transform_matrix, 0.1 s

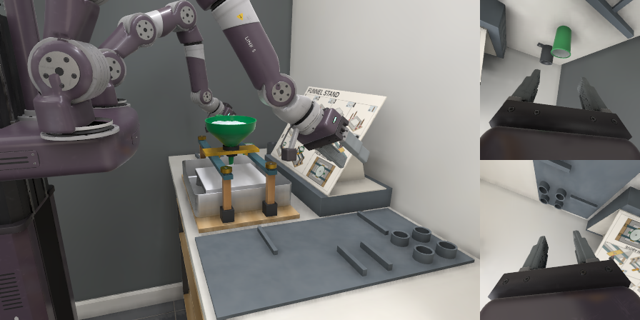R 594 -257 214, 76 -9 -65, -26 86 -43, 50. L 523 431 157, 69 36 -62, -46 89 1, 74. Base. Camera 192 -804 406, 26 92 -30, 96 -27 -1
right matrix: -0.597 -0.265 0.757 0.594 -0.499 0.861 -0.093 -0.257 -0.628 -0.433 -0.646 0.214; gripper: 0.050
left matrix: -0.557 -0.459 0.692 0.523 -0.280 0.889 0.363 0.431 -0.782 0.008 -0.624 0.157; gripper: 0.074
base: 0.000 0.000 0.000

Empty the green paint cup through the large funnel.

right matrix: -0.597 -0.264 0.758 0.594 -0.499 0.861 -0.093 -0.257 -0.628 -0.434 -0.646 0.214
left matrix: -0.549 -0.458 0.699 0.540 -0.279 0.889 0.364 0.439 -0.788 0.005 -0.616 0.104
